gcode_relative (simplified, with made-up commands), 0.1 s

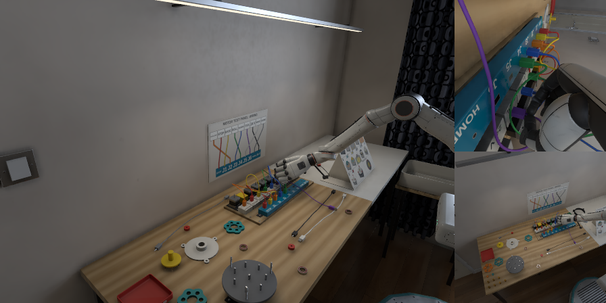R 882 36 70, 84 -4 -55, 6 100 2, 0, tips 24 55 154, 26 77 157, 9 61 101, -14 58 90, -31 56 81. Base. Camera 284 1260 717, 57 -75 -35, -80 -61 1

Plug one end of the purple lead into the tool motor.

G91 G1 X-2.2 Y0.3 Z2.1 A0.0 B0.0 C0.0 S8.0
M100 (thumb) -0.3 -4.8 0.6
M100 (index) -1.0 5.5 0.4
M100 (middle) 0.0 0.0 1.0
M100 (ring) 0.0 0.0 1.0
M100 (little) 0.0 0.0 1.0
